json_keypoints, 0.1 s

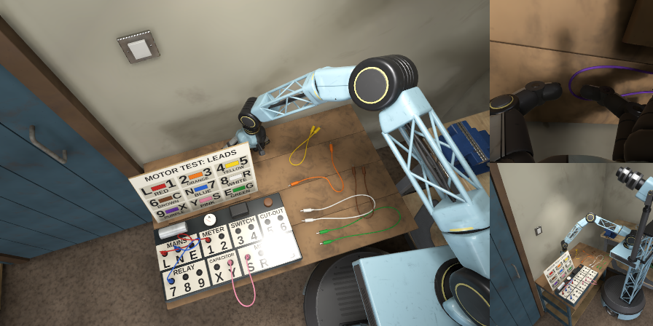R 697 450 15, -3 8 -100, -25 96 9, 26, tips 0 -26 158, 30 124 157, 0 23 160, -30 125 157. Camera 108 483 1172, 42 0 -91, -14 -99 -6
{"arm": {"points": [700.3, 440.2, 134.4, 703.0, 428.3, 12.9, 691.6, 472.5, 16.9], "thumb": [0.0, -25.7, 158.0], "index": [30.3, 124.2, 156.9], "middle": [0.0, 23.4, 160.2], "ring": [-30.3, 124.8, 157.0]}}

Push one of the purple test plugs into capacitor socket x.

{"arm": {"points": [700.5, 440.1, 121.2, 702.7, 432.1, 0.1, 694.2, 467.2, 3.1], "thumb": [0.0, -20.8, 157.9], "index": [30.3, 124.5, 156.7], "middle": [0.0, 18.6, 160.2], "ring": [-30.3, 125.0, 157.0]}}
